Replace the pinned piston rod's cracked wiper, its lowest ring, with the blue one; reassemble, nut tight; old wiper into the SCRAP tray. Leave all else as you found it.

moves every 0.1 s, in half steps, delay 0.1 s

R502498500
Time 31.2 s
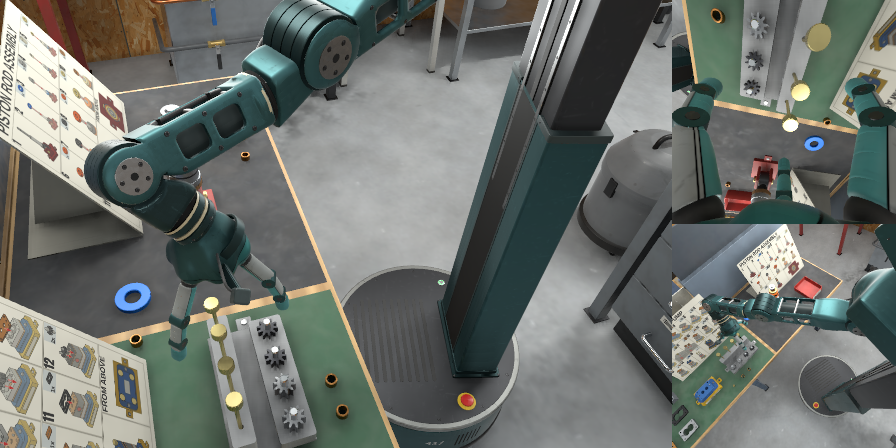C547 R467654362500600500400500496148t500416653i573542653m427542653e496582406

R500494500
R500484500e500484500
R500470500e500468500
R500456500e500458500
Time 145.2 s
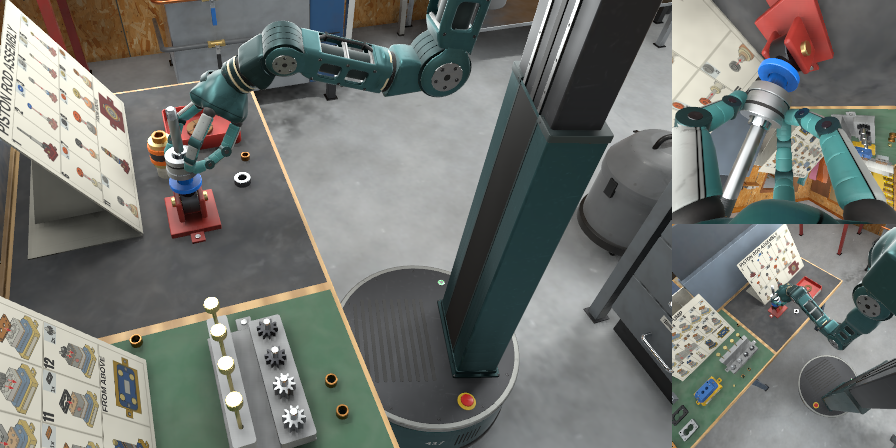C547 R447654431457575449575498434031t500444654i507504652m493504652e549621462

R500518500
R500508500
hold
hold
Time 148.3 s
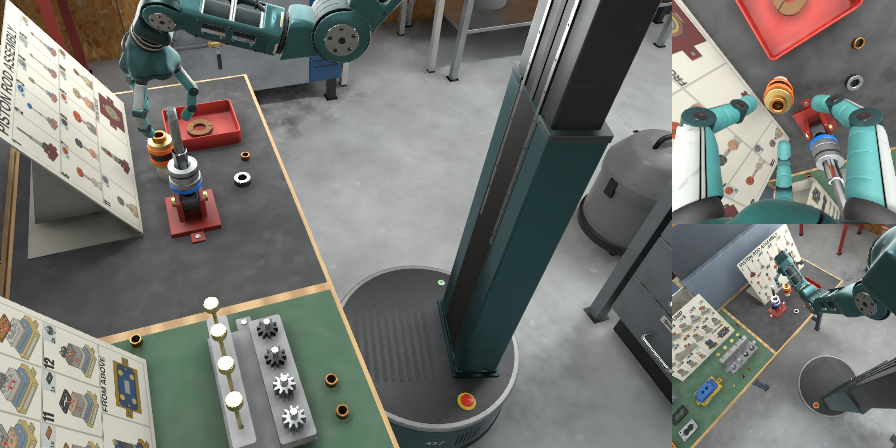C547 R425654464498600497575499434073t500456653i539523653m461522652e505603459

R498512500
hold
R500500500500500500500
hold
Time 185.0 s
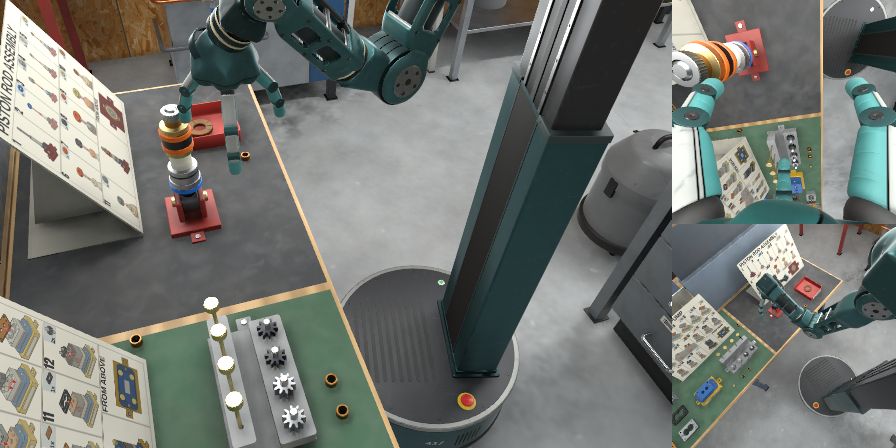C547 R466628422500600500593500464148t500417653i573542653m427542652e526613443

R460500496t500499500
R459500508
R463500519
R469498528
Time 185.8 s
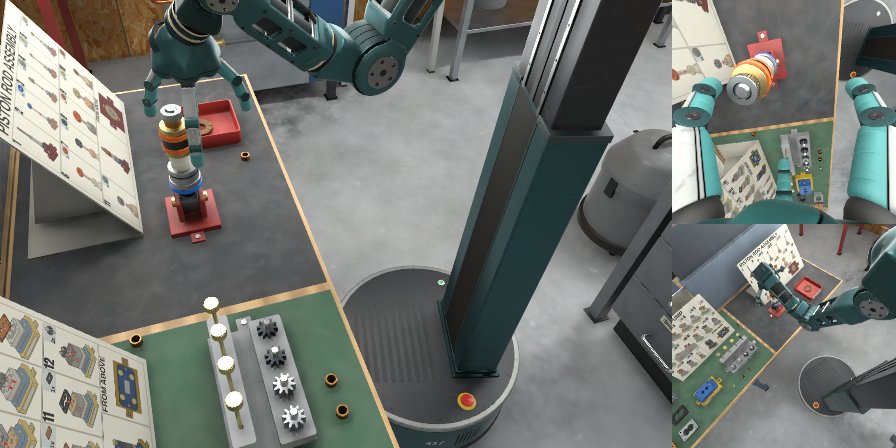C547 R453628428500600500593500464148t500415653i573542653m427542652e518609444

hold
hold
hold
hold
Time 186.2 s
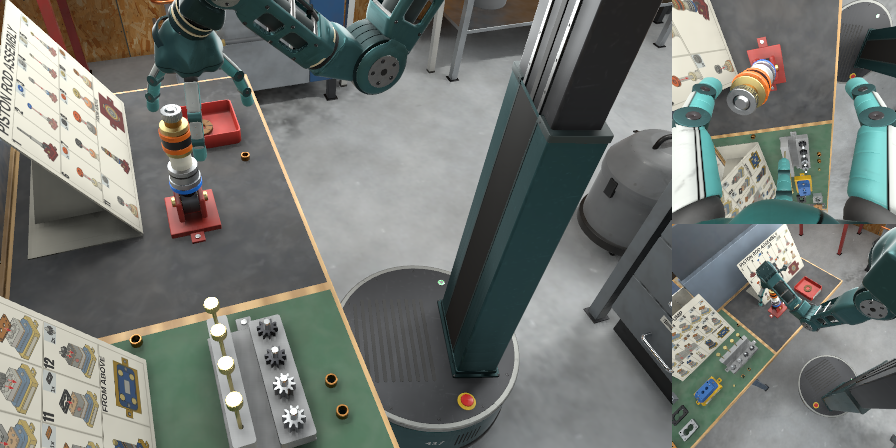C547 R453628430500600500593500464148t500415653i573542653m427542652e518610445

R497500503500496500500t500506500i495497500m505497500
R491500506500490500500t500512500i490494500m510494500
R480500508500482500500t500511500i490494500m510494500
R471500510500476500500t500509499i491495499m509495499
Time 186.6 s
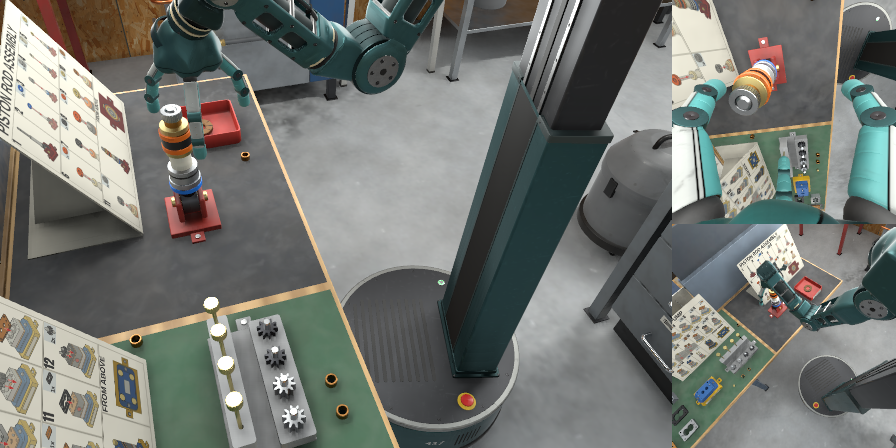C547 R453628430500600500594500467139t500422653i567539653m433539653e518610446

R467500511500472500500t500506500i491495500m509495500
R466500513500468500500t500505500i490494500m510494500
R466498513500468502500t500506500i489494500m511494500
R471498512498472502500t500507500i490494500m510494500
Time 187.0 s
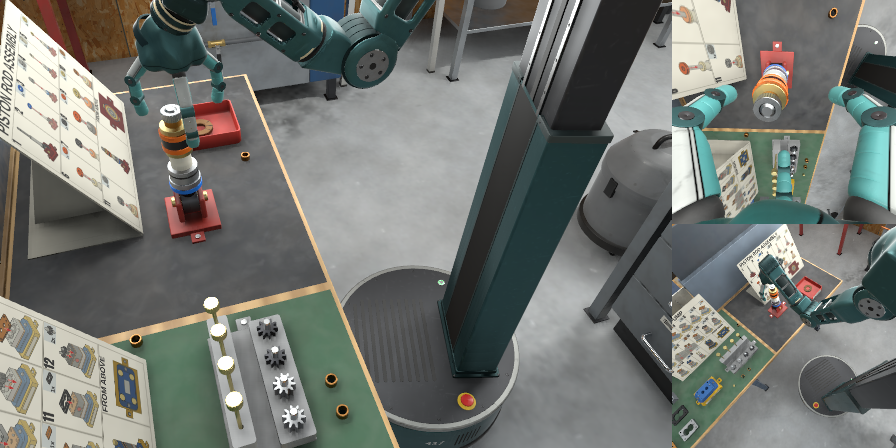C547 R446628433501600501599500486113t500432653i555532653m445532653e515608448

R478498510498480500500t500508500i490494500m510494500
R486500507500488500500t500508500i490494500m510494500
R493500503t500508500i490494500m510494500
R498500500500498502500t500509500i490494500m510494500
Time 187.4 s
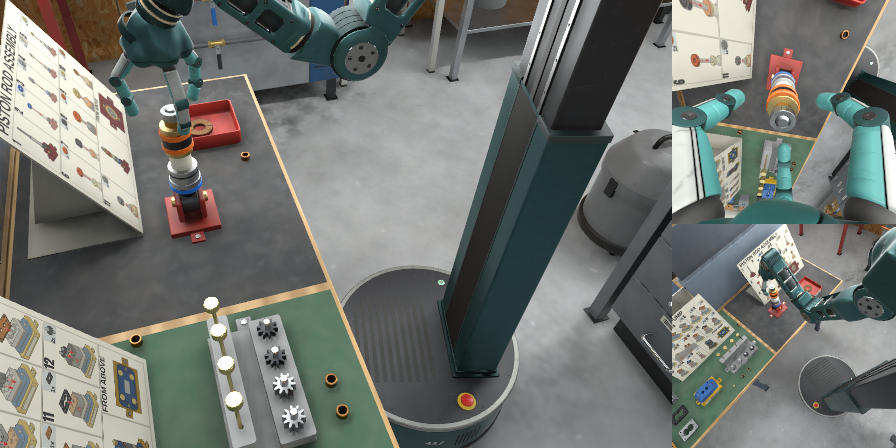C547 R441628435500600500600500502088t500442653i542524653m457525653e512607450

Rt500509500i490494500m510494500
R500500500500500500500t500511500i489494500m511494500
Rt500512500i490494500m510494500
Rt500512500i495497500m505497500
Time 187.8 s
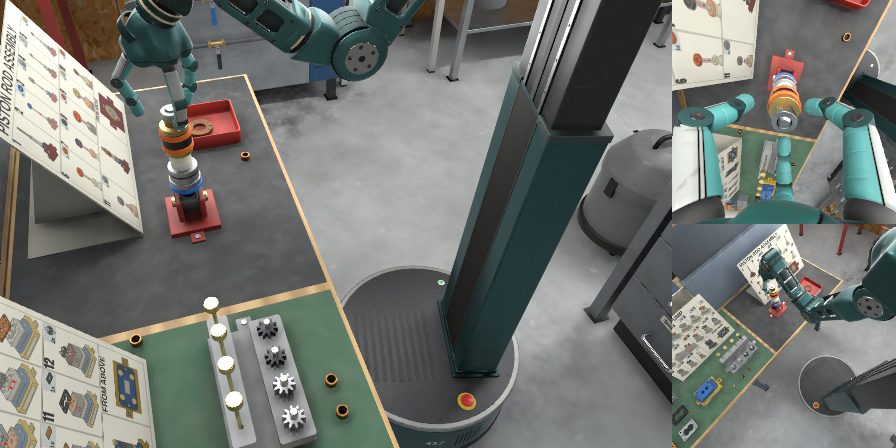C547 R441628435500600500600500503057t500456653i528516653m471517653e512607450

Rt500513500i497498500m503498500
Rt500502499i497498499m503498499
Rt500518500i489494500m511494500
hold
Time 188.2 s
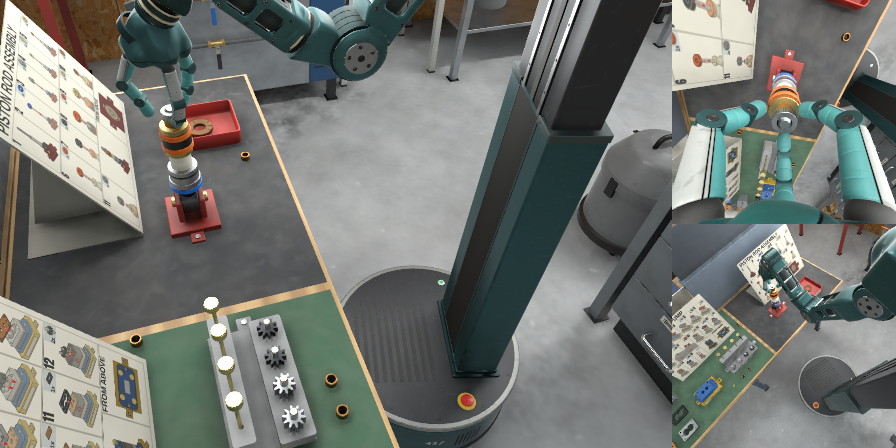C547 R441628435500600500600500503042t500468653i524514653m476514653e512607450

Rm509495500
Rt500508498i491495498m513493497
Rt500512496i486492496m514492496
Rt500516494i484491494
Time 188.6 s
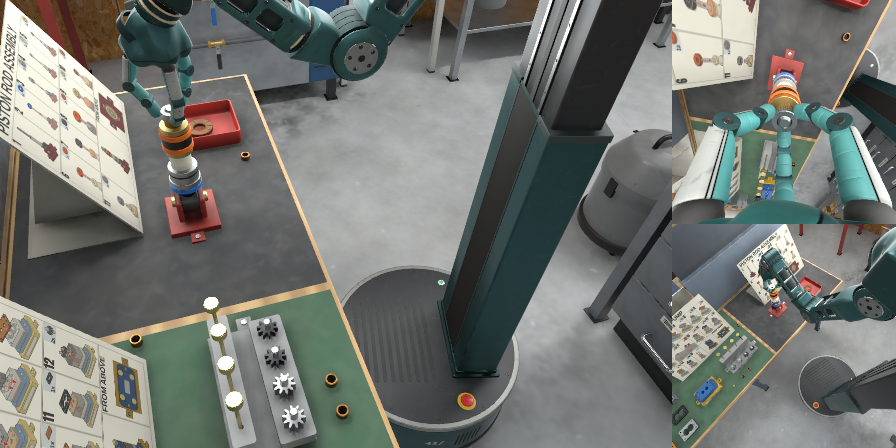C547 R441628435500600500600500503027t500479654i519511655m480511655e511607450

Rt500520492i481489491m514492495
Rt500523489i480489490
R502504500t500525487
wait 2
R504504501500540500500t500516492i478487488m524486487
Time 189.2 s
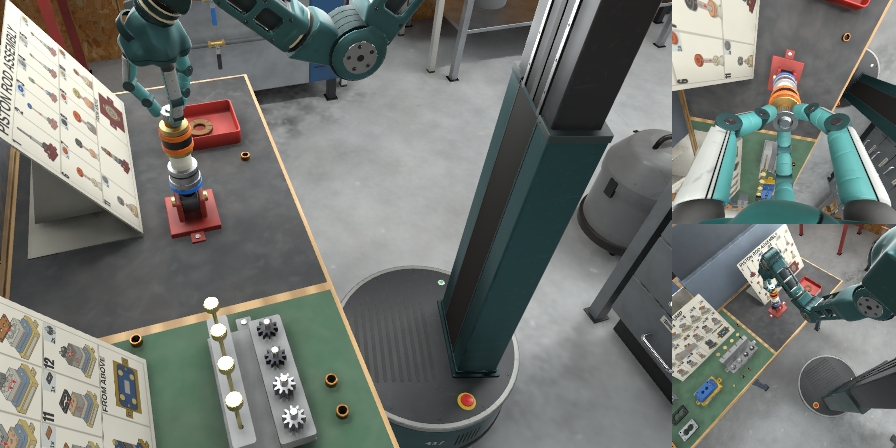C547 R441628435500600500600500503026t500481654i518511655m479512656e511607450

R504504501500582498500t500528484i464479474m538478473
R502504500500602498500t500538474i455474458m548472457
R500504500502604500500i455474460m546473459
R500502500502604500500
